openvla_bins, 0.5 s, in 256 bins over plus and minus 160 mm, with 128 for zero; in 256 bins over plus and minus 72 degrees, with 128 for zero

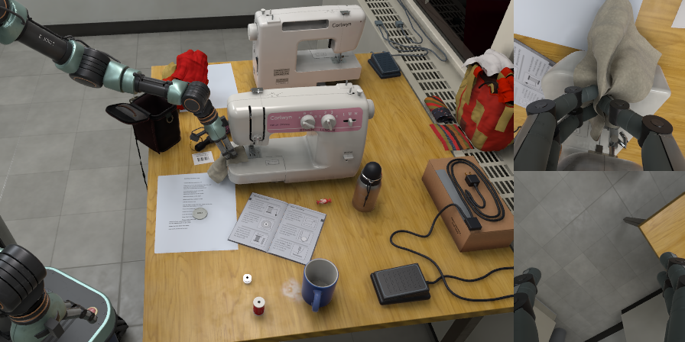R -347 312 817, -2 70 71, 46 -63 63, 126, tips 0 -75 146, 12 74 147, -12 74 147. L -83 -60 1507, 40 66 64, -21 -61 76, 0, tips 0 7 144, 12 -8 146, -12 -7 146. Camera 1984, 2 -70 -72

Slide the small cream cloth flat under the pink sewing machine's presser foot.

128 128 128 128 128 128 255 128 128 128 128 128 128 128 128 128 129 132 131 128 125 131 0 128 126 128 128 130 128 128 130 127
